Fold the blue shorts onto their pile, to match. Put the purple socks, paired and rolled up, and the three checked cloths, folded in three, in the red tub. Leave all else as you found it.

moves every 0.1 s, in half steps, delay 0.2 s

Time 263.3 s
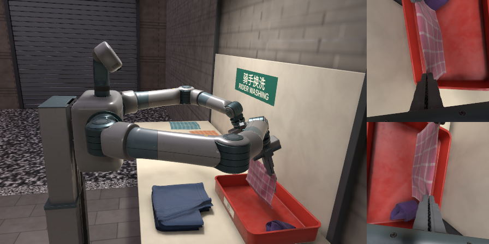C517 R604642507540589521588457518002e535579418 L594642553544590497412543482003e504575616

R518554502 L518556502500500494500
R520550502502500494500 L522550504500500494500
R530542506 L530542506
R538536508 L538534510
R546530512 L546530512
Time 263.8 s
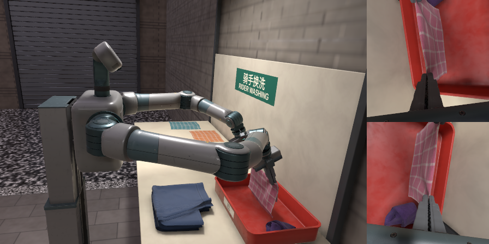C517 R609654507543588521587454517002e535585419 L599654554548588497413546482003e505582615

R550526512 L552526511
R550528512 L550530512
R548530510 L548530512
R546532510 L546532510
R544532510 L544532512
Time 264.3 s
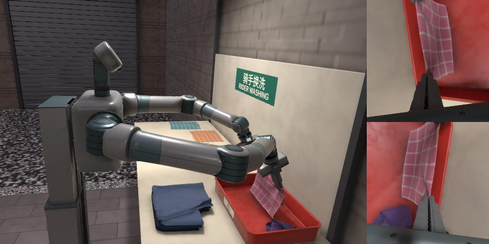C517 R619660509543588521587454517002e537590427 L609660556548588497413546482003e508587608

R544536510 L542536510
R544536510 L542536512
R542538510 L540540510
R538540508 L540540510
R534540508 L536538508
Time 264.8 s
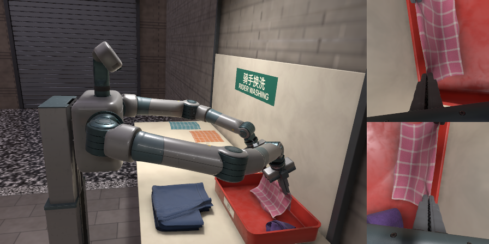C517 R627667511543588522587454517002e538595436 L618667557548588497413546482003e511593600

R530534506 L528534508
R522528506 L520528506
R514518504 L514518504
R506510502 L506510504
hold
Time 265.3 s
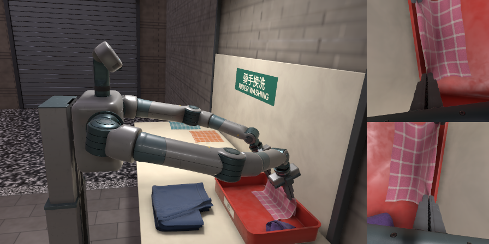C517 R634675512543588521587454517002e538599445 L624675559548588497413547482003e512598590

hold
hold
hold
hold
hold
